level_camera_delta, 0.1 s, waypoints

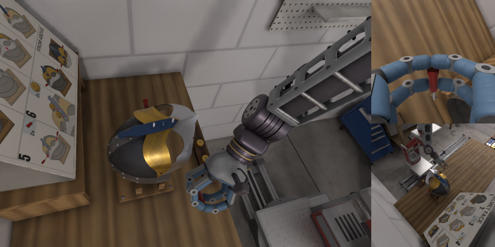R 110 528 119, -43 74 -52, -90 -39 20, 0, tips 18 -8 130, 18 4 130, -18 13 131, -18 -12 131. Base. Camera 702, 13 83 54, 99 -15 0

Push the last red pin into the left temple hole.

R462487485518480490501t500501499i500497498m500496498r500504498 B500500500
